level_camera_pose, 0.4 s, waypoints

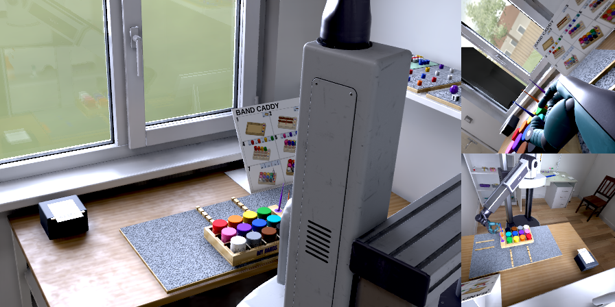R 225 893 1564, -98 -8 -21, -20 -3 98, 4, tips 18 31 104, 18 65 105, 6 36 86, -9 31 78, -18 32 70. Base. Camera 1000, 1 41 91, 100 -3 0
R556723641402492479480497598004t500500500i500500500m500500500r500500500l500500500 B500500500

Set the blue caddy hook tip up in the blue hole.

R560714642403506475474496597018t499489502i499511500r500500499l501500501
